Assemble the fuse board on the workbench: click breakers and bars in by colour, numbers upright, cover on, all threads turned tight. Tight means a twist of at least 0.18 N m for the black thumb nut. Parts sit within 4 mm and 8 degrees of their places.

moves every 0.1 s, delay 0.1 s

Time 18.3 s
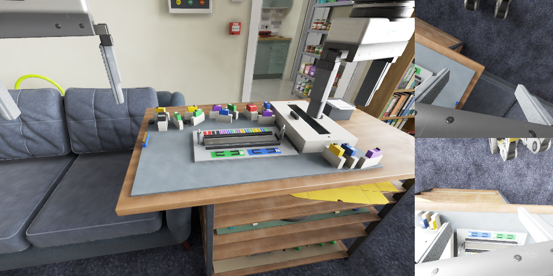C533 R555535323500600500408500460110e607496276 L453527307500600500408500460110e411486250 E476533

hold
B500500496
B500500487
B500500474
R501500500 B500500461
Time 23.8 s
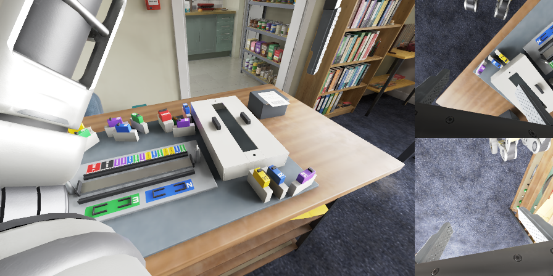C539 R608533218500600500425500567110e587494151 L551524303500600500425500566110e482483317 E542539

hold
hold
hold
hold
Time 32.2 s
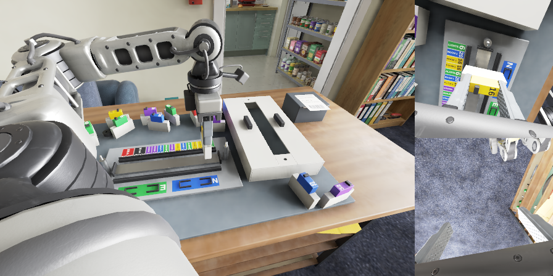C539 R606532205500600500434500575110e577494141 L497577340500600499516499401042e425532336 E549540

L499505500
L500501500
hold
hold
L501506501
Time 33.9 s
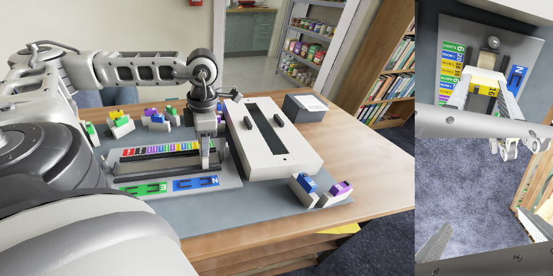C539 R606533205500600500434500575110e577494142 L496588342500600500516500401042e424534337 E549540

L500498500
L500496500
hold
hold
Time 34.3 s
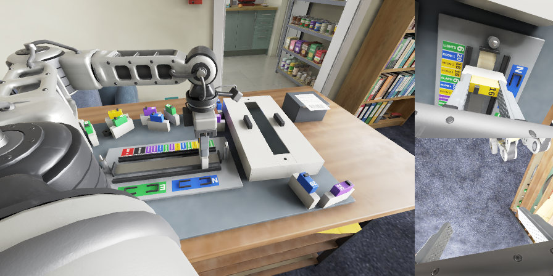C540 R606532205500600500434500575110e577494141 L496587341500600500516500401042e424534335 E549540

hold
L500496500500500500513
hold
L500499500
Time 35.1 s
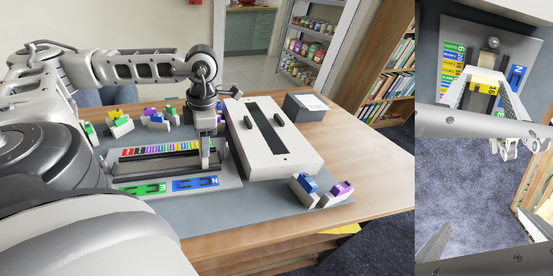C539 R606532205500600500434500575110e577494141 L496586341500600500516500401055e424534336 E549540

L498473500
L496466501500499500500
L490470503500497500500
L484480506500494501500
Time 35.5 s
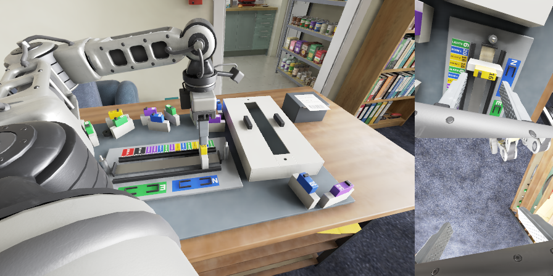C539 R606532205500600500434500575110e577494141 L495574342501600500517500401055e424533336 E549540

L473491510500491501500
L464500513500488500500
L455504516500485500500e466507472
Re500501501 L450505518500483500500e468510468
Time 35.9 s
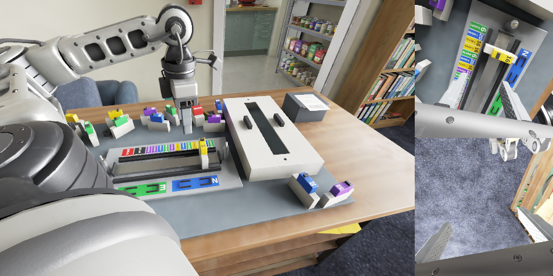C539 R606532205500600500434500575110e577494141 L482571346500600500531500405055e416533330 E549540

L447506519500483500500e470511466
L447506519501483500500e474509467
L447506519501482501500e480503471
L448506519500482501503e482495473
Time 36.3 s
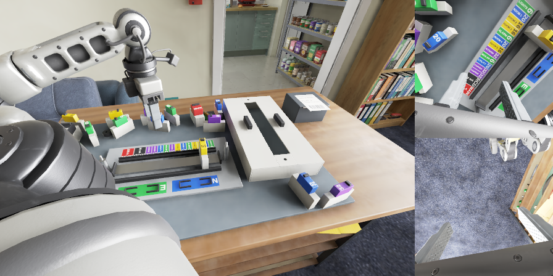C539 R606532205500600500434500575110e577494141 L462573353501600500552500414055e403537316 E549540

L448506519500483500500e485489475
L447505519500483500500
L447505519501482501500
L447506519500482501500
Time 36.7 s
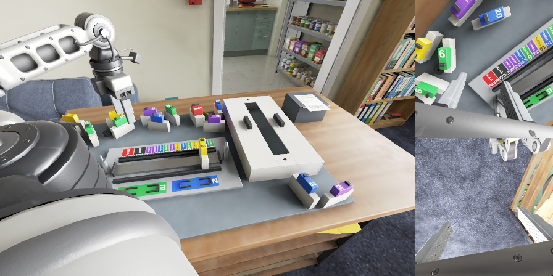C539 R606532205500600500434500575110e577494141 L437576362500600500574500433058e397534305 E549540

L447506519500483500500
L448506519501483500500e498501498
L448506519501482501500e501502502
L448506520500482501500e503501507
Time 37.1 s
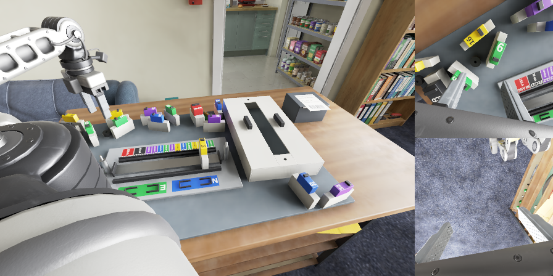C539 R606532205500600500434500575110e577494141 L414578370500600500589500455058e395534301 E549540

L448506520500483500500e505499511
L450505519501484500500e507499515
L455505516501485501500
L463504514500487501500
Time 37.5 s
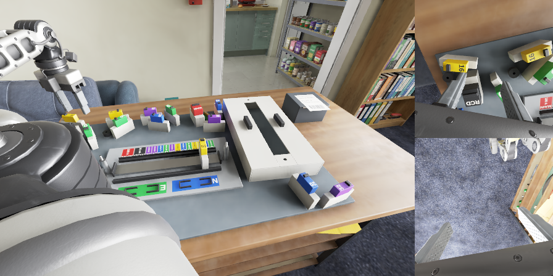C539 R606532205500600500434500575110e577494141 L392581378500600500598500479058e397534306 E549540

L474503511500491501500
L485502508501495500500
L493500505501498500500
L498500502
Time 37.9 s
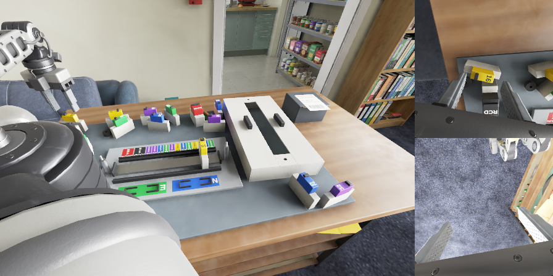C539 R606532205500600500434500575110e577494141 L382582382500600501600500491058e400533312 E549540

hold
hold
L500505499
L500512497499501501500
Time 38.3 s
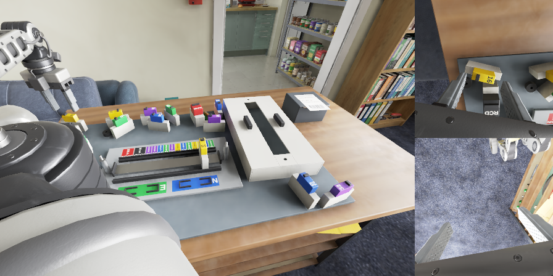C539 R606532205500600500434500575110e577494141 L381582382500600501600500491058e401533313 E549540

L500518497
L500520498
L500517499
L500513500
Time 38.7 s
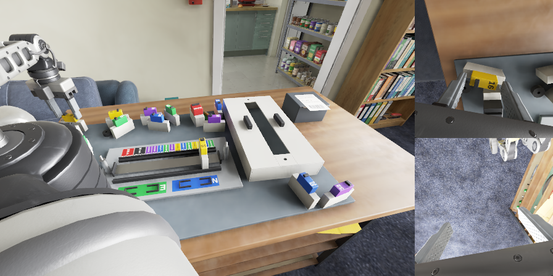C539 R606532205500600500434500575110e577494141 L381589381499600500599501490058e400534312 E549540

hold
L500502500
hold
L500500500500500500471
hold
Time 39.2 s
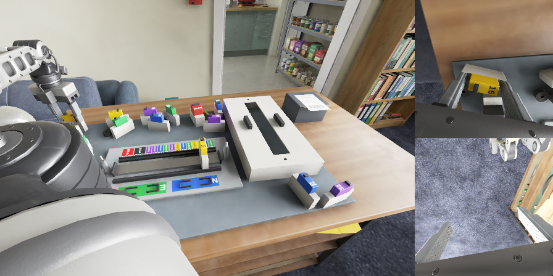C539 R606532205500600500434500575110e577494141 L381592381499600500599501490058e400534312 E549540

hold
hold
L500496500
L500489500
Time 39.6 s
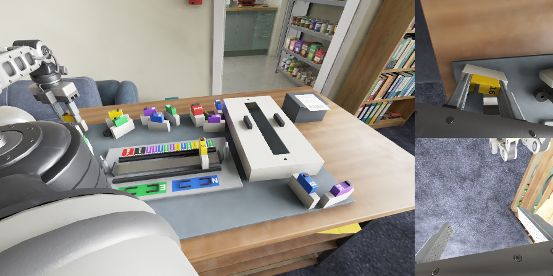C539 R606532205500600500434500575110e577494141 L381592381499600500599501490042e400534312 E549540

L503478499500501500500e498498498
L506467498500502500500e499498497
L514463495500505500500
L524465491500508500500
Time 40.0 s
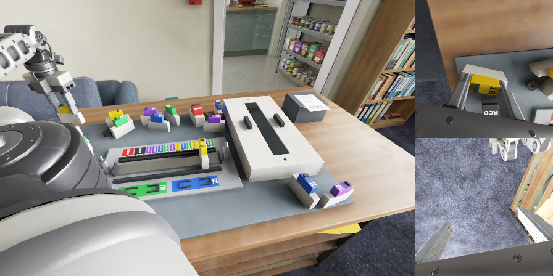C539 R606532205500600500434500575110e577494141 L383581381499600500599501488042e400534311 E549540

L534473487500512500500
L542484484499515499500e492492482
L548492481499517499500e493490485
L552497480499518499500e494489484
